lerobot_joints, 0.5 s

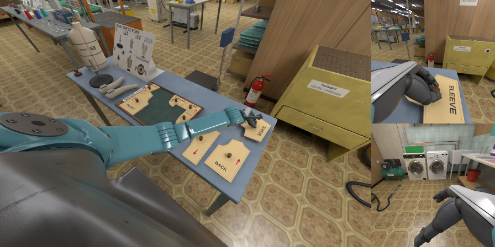R joints -23 0 -18 144 121 97 -58, 294 -311 89, 64 -18 -75, -33 -94 -6, 96, tips 15 -12 123, 21 106 124, 4 106 125. L joints 46 6 -40 62 9 -39 82, 675 40 43, 30 -62 -73, -90 -44 0, 12, tips 14 -32 124, 21 -59 125, 4 -57 125. Torso joints 314. Base. Head 38 50. Camera 126 47 565, 50 39 -77, 61 -79 0
{"right_j1.pos": -23.0, "right_j2.pos": 0.4, "right_j3.pos": -18.3, "right_j4.pos": 144.2, "right_j5.pos": 120.5, "right_j6.pos": 97.4, "right_j7.pos": -58.1, "right_grip.pos": 100, "right_thumb_x.pos": 15.0, "right_thumb_y.pos": -12.0, "right_thumb_z.pos": 123.1, "right_index_x.pos": 21.2, "right_index_y.pos": 105.6, "right_index_z.pos": 124.3, "right_middle_x.pos": 4.0, "right_middle_y.pos": 106.3, "right_middle_z.pos": 125.3, "left_j1.pos": 46.5, "left_j2.pos": 6.4, "left_j3.pos": -40.5, "left_j4.pos": 62.1, "left_j5.pos": 9.2, "left_j6.pos": -39.4, "left_j7.pos": 81.7, "left_grip.pos": 12, "left_thumb_x.pos": 14.5, "left_thumb_y.pos": -31.8, "left_thumb_z.pos": 124.4, "left_index_x.pos": 20.9, "left_index_y.pos": -59.3, "left_index_z.pos": 125.4, "left_middle_x.pos": 4.3, "left_middle_y.pos": -57.4, "left_middle_z.pos": 125.4, "t1.pos": 314.4, "forward.pos": 0.0, "left.pos": 0.0, "turn_left.pos": 0.0, "pan.pos": 37.7, "tilt.pos": 50.4}

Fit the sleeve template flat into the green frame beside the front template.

{"right_j1.pos": -23.0, "right_j2.pos": 0.4, "right_j3.pos": -18.3, "right_j4.pos": 144.2, "right_j5.pos": 120.5, "right_j6.pos": 97.4, "right_j7.pos": -58.1, "right_grip.pos": 100, "right_thumb_x.pos": 15.0, "right_thumb_y.pos": -12.0, "right_thumb_z.pos": 123.1, "right_index_x.pos": 21.2, "right_index_y.pos": 105.6, "right_index_z.pos": 124.3, "right_middle_x.pos": 4.0, "right_middle_y.pos": 106.3, "right_middle_z.pos": 125.3, "left_j1.pos": 46.8, "left_j2.pos": 7.0, "left_j3.pos": -40.1, "left_j4.pos": 64.7, "left_j5.pos": 10.0, "left_j6.pos": -42.0, "left_j7.pos": 81.3, "left_grip.pos": 0, "left_thumb_x.pos": 15.6, "left_thumb_y.pos": -37.8, "left_thumb_z.pos": 123.4, "left_index_x.pos": 20.8, "left_index_y.pos": -55.3, "left_index_z.pos": 124.4, "left_middle_x.pos": 4.3, "left_middle_y.pos": -55.4, "left_middle_z.pos": 124.4, "t1.pos": 314.4, "forward.pos": 0.0, "left.pos": 0.0, "turn_left.pos": 0.0, "pan.pos": 37.6, "tilt.pos": 50.4}
